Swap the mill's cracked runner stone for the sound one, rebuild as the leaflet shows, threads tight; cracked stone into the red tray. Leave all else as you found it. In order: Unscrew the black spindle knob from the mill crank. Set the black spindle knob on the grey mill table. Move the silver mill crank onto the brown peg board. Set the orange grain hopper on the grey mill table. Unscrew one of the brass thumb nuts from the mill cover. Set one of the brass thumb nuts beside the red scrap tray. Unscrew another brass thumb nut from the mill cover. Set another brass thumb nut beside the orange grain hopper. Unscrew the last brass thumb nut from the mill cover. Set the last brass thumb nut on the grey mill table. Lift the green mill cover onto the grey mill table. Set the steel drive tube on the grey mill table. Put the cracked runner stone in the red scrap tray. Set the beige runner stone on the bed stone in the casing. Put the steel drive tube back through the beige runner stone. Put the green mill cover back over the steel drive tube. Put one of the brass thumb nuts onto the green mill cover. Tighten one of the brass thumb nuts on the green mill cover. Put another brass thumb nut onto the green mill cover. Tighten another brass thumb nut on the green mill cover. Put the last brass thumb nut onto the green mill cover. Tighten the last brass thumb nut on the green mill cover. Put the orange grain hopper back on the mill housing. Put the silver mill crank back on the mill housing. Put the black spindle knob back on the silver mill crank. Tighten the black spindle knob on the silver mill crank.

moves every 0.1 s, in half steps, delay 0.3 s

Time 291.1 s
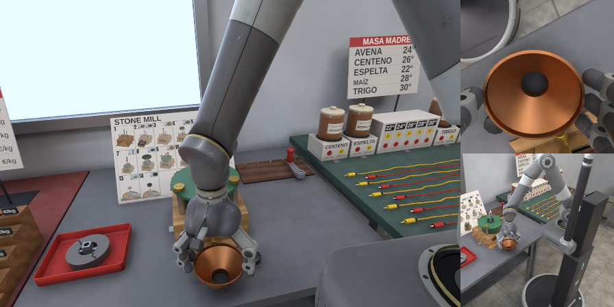C527 R493617347500600500405500531112t500429676i530558678m500563678r470559678e537463325

hold
Rt500516501
hold
R500496500
R500482500
R500466503
R498442510
R497420518
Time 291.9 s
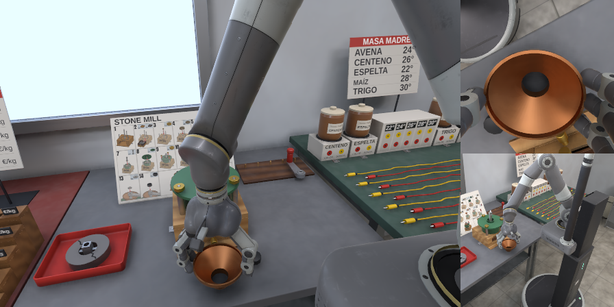C527 R492617347500600500405500531110t500430675i530556678m500563677r470557678e538462324

R496408527
R494406531
R494406536
R493406542
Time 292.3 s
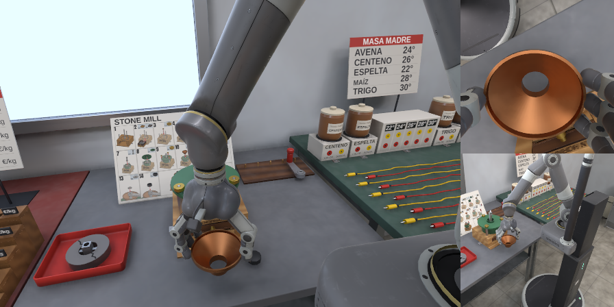C527 R492602350500600500405500531110t500430675i530556678m500563677r470557678e548456318

R491412552
R488418559
R486422565
R488424567500500500500
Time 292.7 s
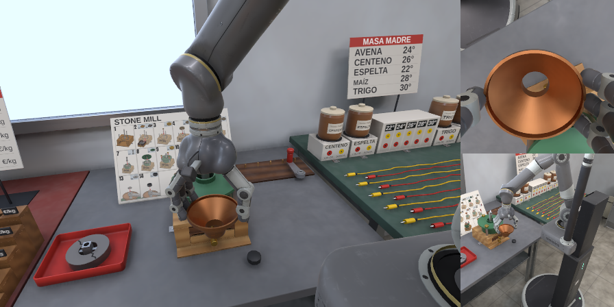C527 R490582358500600500405500531110t500430675i530556678m500563677r470557678e556453314

R489426569
R489426569
R487428570
R487434570
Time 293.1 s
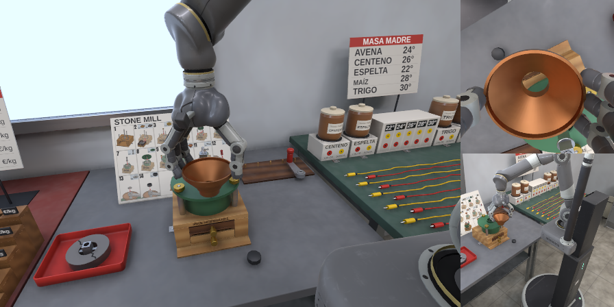C527 R488567371500600500405500531110t500430675i530556678m500563677r470557678e557453315

R487456570
R488480564
R490502547
R494514528
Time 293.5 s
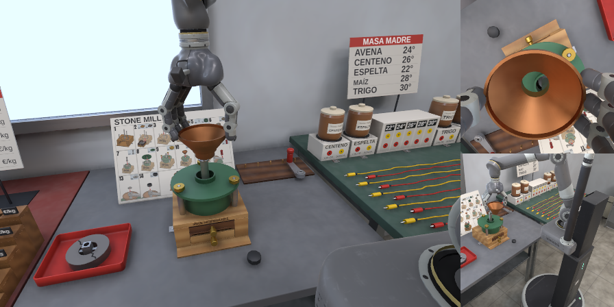C527 R485550388500600500405500531110t500430675i530556678m500563677r470557678e553456323

R499512511
hold
hold
hold
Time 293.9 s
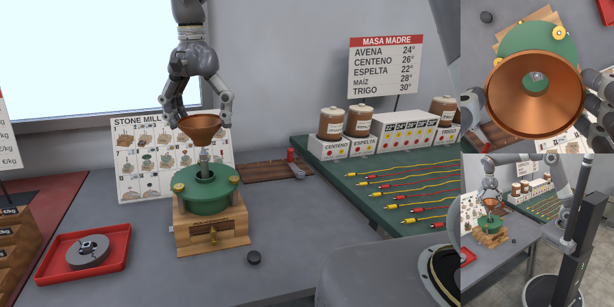C527 R483551397500600500405500531110t500430675i530556678m500563677r470557678e550459328

R500498500
hold
R500500500
R500504500
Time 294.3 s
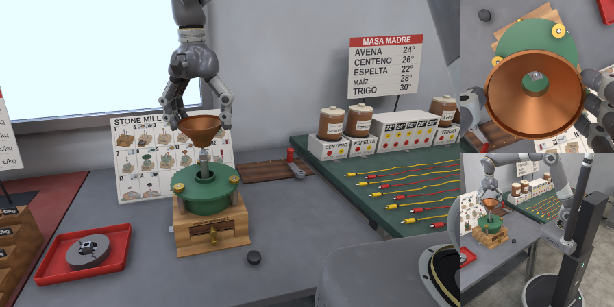C527 R483551397500600500405500531110t500430675i530556678m500563677r470557678e550459328

R500518500
R500534500
R500558500
R500574500
R502574499
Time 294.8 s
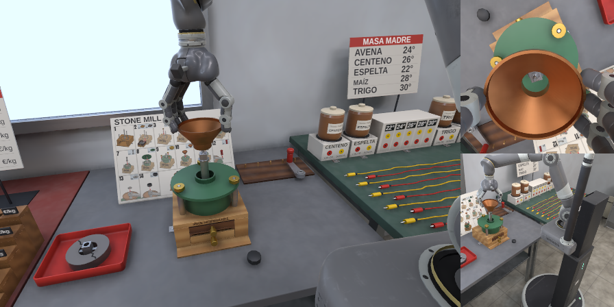C527 R483555397500600500405500531110t500430675i530556678m500563677r470557678e550460329

R502564499
R502544499
R500526500
R500510500
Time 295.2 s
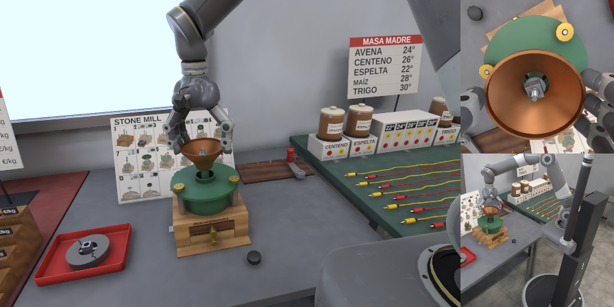C527 R483571397500600500405500531110t500430675i530556678m500563677r470557678e547462333

hold
hold
hold
R500506500
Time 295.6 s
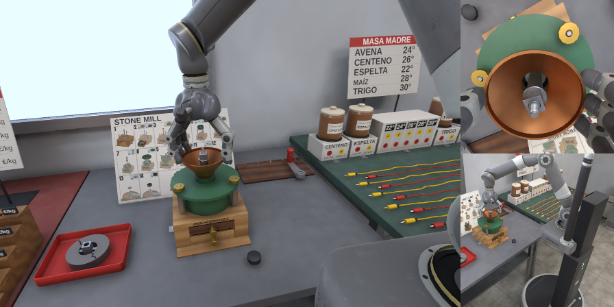C527 R483575397500600500405500531110t500430675i530556678m500563677r470557678e546463334

R500512500
R500512500
R502510499t500512501i500495500m500489501r500495500
R502506499t500504500i500498500m500496500r500498500
Rt500499500i500501500m500501500r500501500
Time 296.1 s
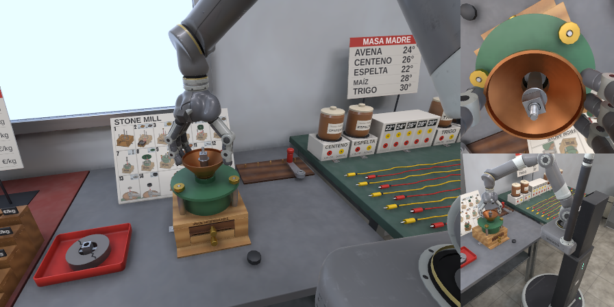C527 R483577397500600500405500531110t500430675i530556678m500563677r470557678e546464335

Rt500498500i500502500m500502500r500502500
Rt500497500i500504500m500504500r500504500
Rt500496500i500505500m500504500r500505500
Rt500492500i500516500m500511500r500515500
Rt500491500i500518500m500512500r500518500
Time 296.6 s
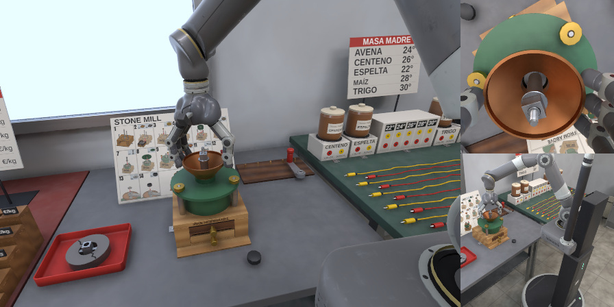C527 R483578397500600500405500531115t500427675i530558678m500565677r470558678e546464335

Rt500495501m500509501
Rt500499501
hold
Rt500501500i500501500m500499500
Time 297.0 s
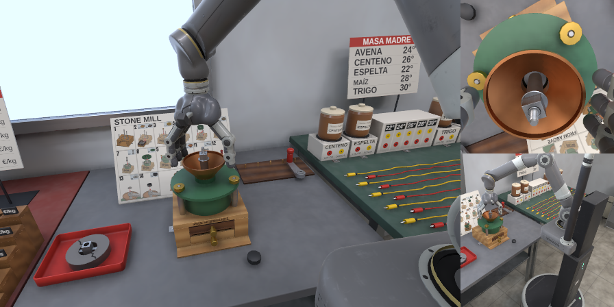C527 R483578397500600500405500531136t500419675i530575678m500577678r470576678e546464335

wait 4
R500484500
R500462500
R502440499
R504428502t500504500i500496500m500496500r500496500
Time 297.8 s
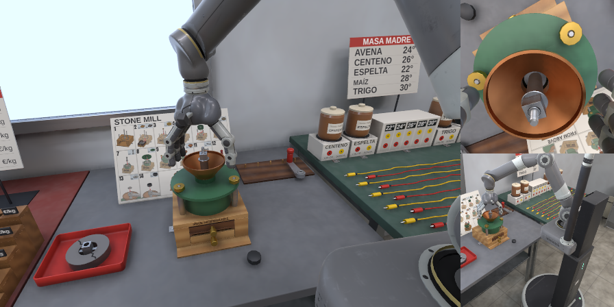C527 R483577397500600500405500531134t500420676i530577678m500577678r470578678e546463335

R510436510500498500500t500512500i500488500m500489500r500488500
R522456518m500489500r500488500
R545476536500494500500t500509500i500488500m500489500r500488500
R567494551500488500500t500506500i500488500m500488500r500488500
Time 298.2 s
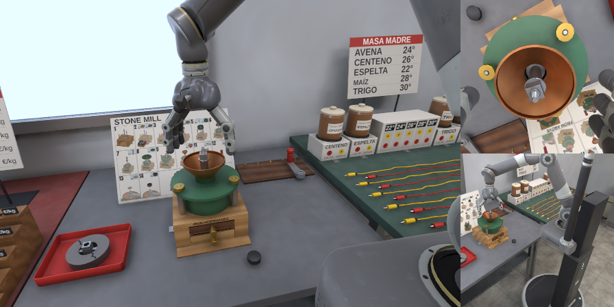C527 R483564398500600501405499531130t500422676i530575678m500575678r470576678e549460331

R581514561498488501500t500505500i500488500m500488500r500488500
R580530564498488501500t500506500i500488500m500488500r500488500
R579542562500488500500t500508500i500488500m500488500r500488500
R577546559501488502500t500509500i500488500m500488500r500488500
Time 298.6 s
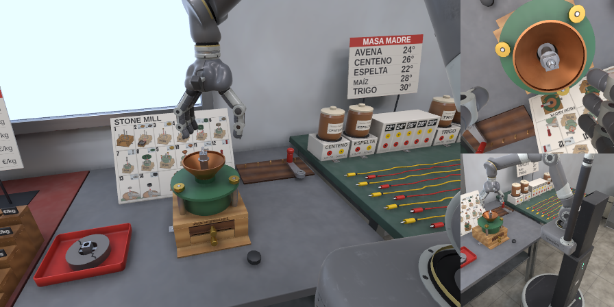C527 R495560406499600501403499525105t500432676i530560678m500561678r470560678e554460333

R575550557501490502500t500510500i500488500m500488500r500488500
R575552557501490502500t500511500i500488500m500488500r500488500e512520537
R575554557500490500500t500510500i500488500m500488500r500488500e513522541
R572554557501488502500t500511500i500489500m500489500r500489500
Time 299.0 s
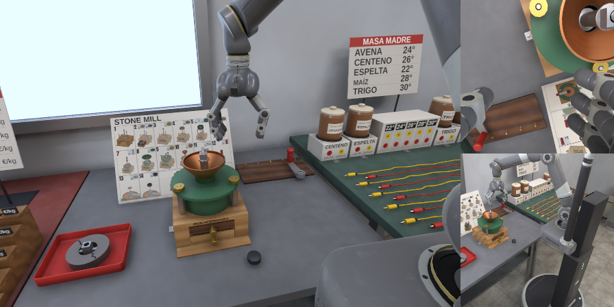C527 R510568418498600500401498516086t500439676i530548678m500548678r470548678e557462339

R574554559503488500500t500512500i500495500m500495500r500495500
R575554557503490500500t500512500i500496500m500496500r500496500
R571554555501490502500t500512500m500498500
R574554556501488502500t500501500i500499500m500499500r500499500
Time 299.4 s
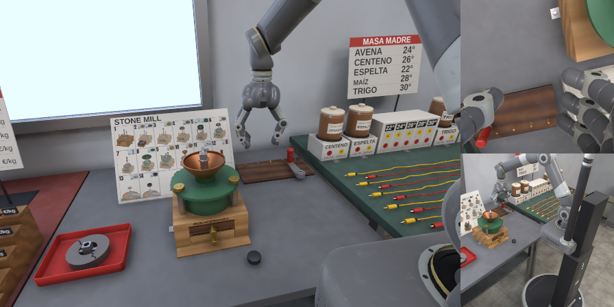C527 R528581433497600500400497507058t500451676i530532678m500533678r470533678e562469352

R575554557501488502500t500503499i500497499m500497499r500497499
R574552556501490502500t500504500i500499500m500499500r500499500
R572554557503490500500
R571554555503490500500t500505500i500501500r500501500
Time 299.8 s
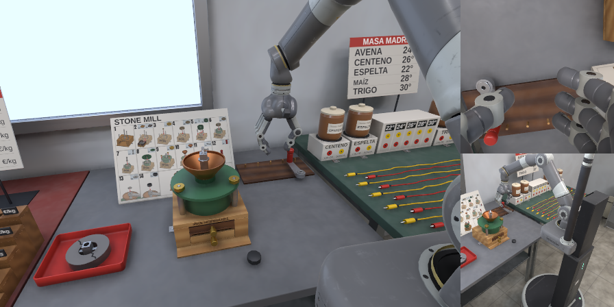C527 R544594445496600499400496498047t500461676i530530678m500531678r470530678e569479363

R562554547500490500500t500502500i500499500m500499500r500499500
R549552538500492500500t500506498i500497499m500497499r500497499
R529546523503496500500t500502500i500501500m500501500r500501500
R514536511503498500500i500501500m500501500r500501500
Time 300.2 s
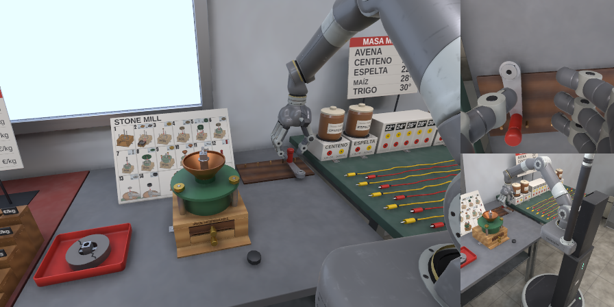C527 R560606458496600499401496490041t500465676i530530678m500530678r470530678e576491374

R505520503
hold
hold
hold
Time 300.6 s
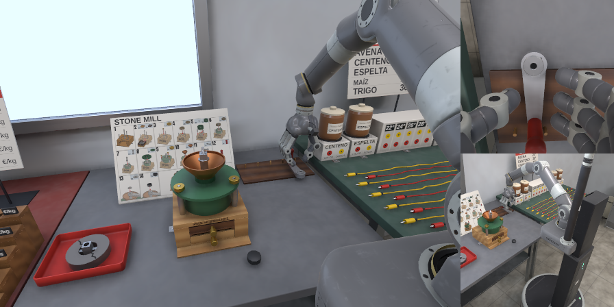C527 R566615462495600499401495487039t500468676i530529678m500530678r470529678e579497377

hold
hold
R500510500
R500524500499500498500
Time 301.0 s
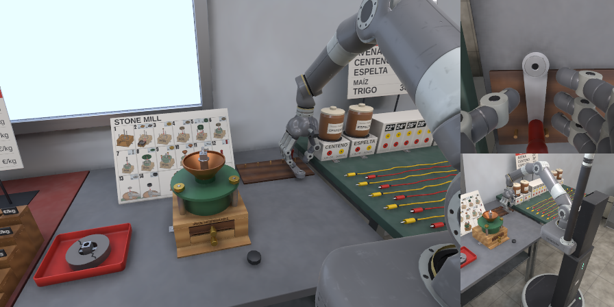C527 R566615462495600499401495487039t500468676i530529678m500530678r470529678e578497377

R500540500
R500546500
R502538499
R500524500
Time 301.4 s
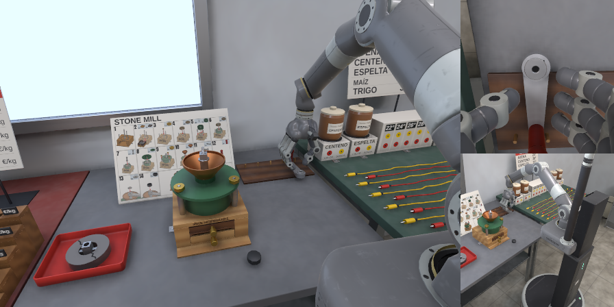C527 R566620462496600499401496487039t500468676i530529678m500530678r470529678e578500379

R500512500
hold
hold
R500502500498500501500t500508500i500492500m500492500r500493500
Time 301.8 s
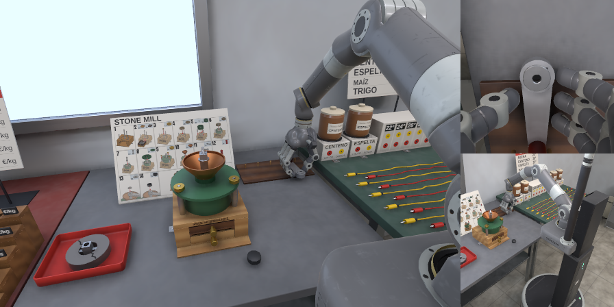C527 R566626462496600499401496487039t500468676i530529678m500530678r470529678e578503381

Rt500512500i500489500m500488500r500489500
Rt500512500i500489500r500489500
Rt500507497i500498499m500498499r500498499
Rt500522490i500492496m500492496r500492496
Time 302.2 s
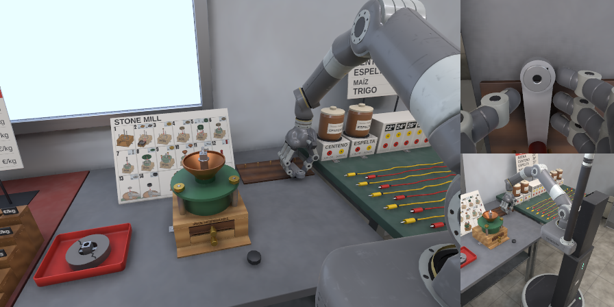C527 R566626462496600498401496487030t500472676i530524678m500525678r470525678e578504381

Rt500536481i500484493m500484493r500484493
Rt500537480i500481492m500481492r500482492
Rt500537481i500478492m500478492r500479493
hold
